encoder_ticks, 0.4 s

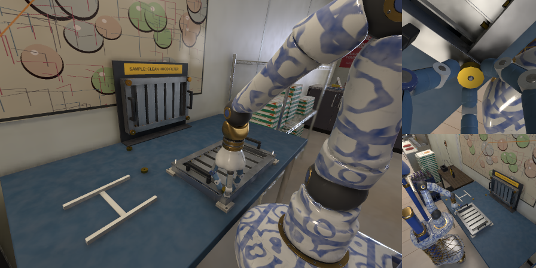R joints 74 -19 75 145 28 44 151, 305 39 922, 0 1 -100, -99 -14 0, 26, tips 0 -19 146, 18 12 148, -18 11 147. Torso joints 503. Base. Camera 73 455 1301, 59 -70 -39, -74 -66 7
2890,1830,2899,3694,2365,2547,3766,26,0,-19,146,18,12,148,-18,11,147,503,0,0,2048

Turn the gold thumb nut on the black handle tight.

2756,1934,2809,3693,2219,2505,3387,35,0,-25,146,23,14,147,-22,13,147,503,0,0,2048
